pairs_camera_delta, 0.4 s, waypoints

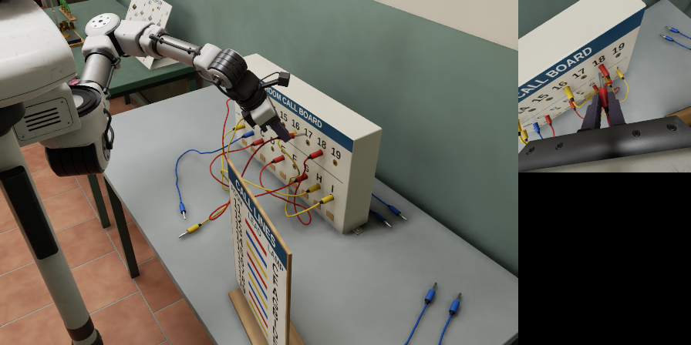R 60 -92 1130, 57 57 59, 22 59 -78, 14. Base. Camera 885, -2 -80 -60

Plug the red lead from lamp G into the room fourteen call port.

position x=-72 y=-48 z=+101 rotation rx=-0.3 ry=-11.4 rz=-8.6 grip=-14 | base forward=+0 left=+0 turn_left=+0.0
